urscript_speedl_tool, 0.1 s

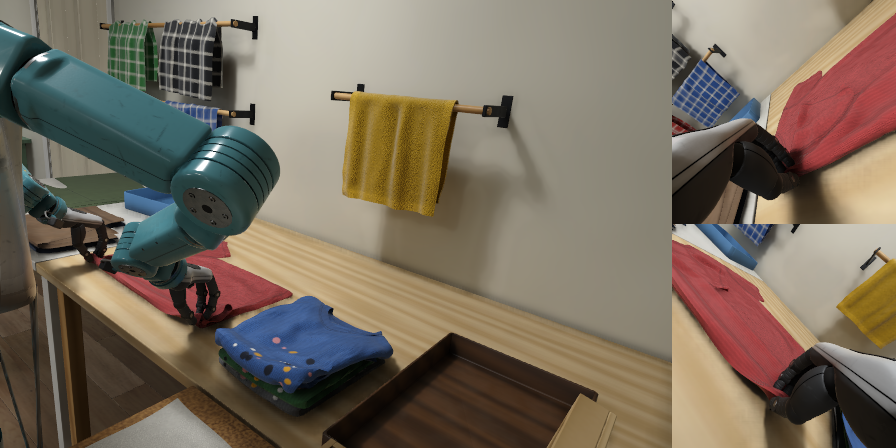R -228 436 791, 8 99 15, 44 -17 88, 9, tips 15 36 124, 21 60 125, 4 60 125. L -549 436 1050, 8 99 15, -45 17 -88, 8, tips 15 -36 124, 21 -59 125, 4 -59 125. Base. Camera 462, 2 28 96, 100 -8 0

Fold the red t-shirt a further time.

speedl(in_tool([0.005, -0.016, -0.007, 0.19, 0.00, 0.00]), a=5) # right
rq_move(206) # right
set_thumb([0.000, 0.000, 0.000]) # right
set_index([0.000, 0.000, 0.000]) # right
set_middle([0.000, 0.000, 0.000]) # right
speedl(in_tool([-0.003, 0.011, -0.005, -0.20, 0.00, 0.00]), a=5) # left
rq_move(209) # left
set_thumb([-0.001, 0.011, -0.004]) # left
set_index([-0.001, -0.015, -0.003]) # left
set_middle([-0.002, -0.012, -0.003]) # left
set_base([0.000, 0.000, 0.00])
